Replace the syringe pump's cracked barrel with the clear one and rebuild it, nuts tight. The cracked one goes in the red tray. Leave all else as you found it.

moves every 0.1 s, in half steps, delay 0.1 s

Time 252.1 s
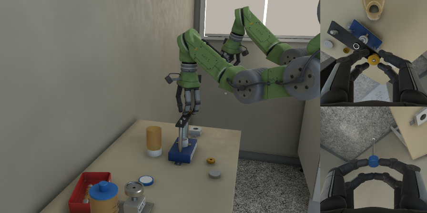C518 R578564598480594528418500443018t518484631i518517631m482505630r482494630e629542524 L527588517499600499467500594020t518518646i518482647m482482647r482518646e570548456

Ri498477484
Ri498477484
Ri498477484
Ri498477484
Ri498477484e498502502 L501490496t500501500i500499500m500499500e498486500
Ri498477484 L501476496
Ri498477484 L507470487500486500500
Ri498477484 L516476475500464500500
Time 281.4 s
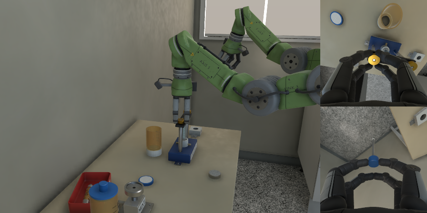C518 R578564598480594528418500443018t518484631i518517631m482505630r482494630e629542524 L520587492500600502508498600008t519513646i518489645m482489645r482512646e572551439

Ri496477484 L500500498i500496501m500496501r500505501
Ri496477484 Lt500501500m500499500r500501500
Ri496477484 L500500498500492500500t500499500
Ri496477484 L503498497500454500500m500501500
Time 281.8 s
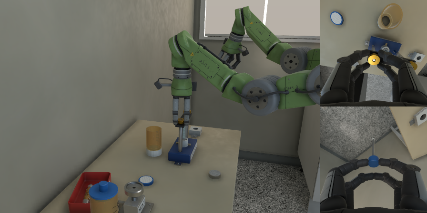C518 R578564598480594528418500443018t518484631i518517631m482505630r482494630e629542524 L520587492500600502507498600018t518517647i518483647m482483647r482517647e571551439

Ri496477484 L503496497500410498500
Ri496477484 L503496497500388498500
Ri496477484 L501496496500384498500
Ri496477484 L500498498500384498500
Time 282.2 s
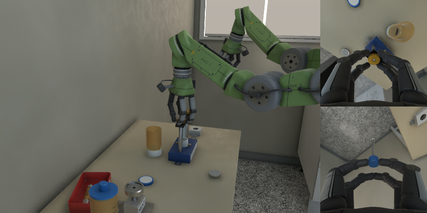C518 R578564598480594528418500443018t518484631i518517631m482505630r482494630e629542524 L520587492500600502446498584017t518516647i518483647m482484647r482517647e572548438

Ri496477484 L500500498500384498500
Ri496477484 L500500498500384498500
Ri496477484 L503498497500382498500
Ri496477484 L503498497501382496500
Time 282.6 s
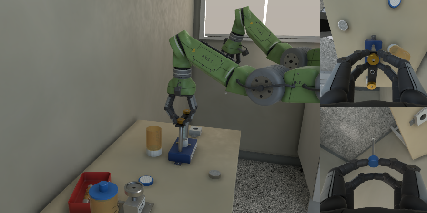C518 R578564598480594528418500443018t518484631i518517631m482505630r482494630e629542524 L520587492500600502401499515017t518516647i518483647m482484647r482517647e573543437

Ri496477484 L500498498501384496500
Ri496477484 L500500498500384498500
Ri496477484 L501498496500384498500
Ri496477484 L503498497500384498500
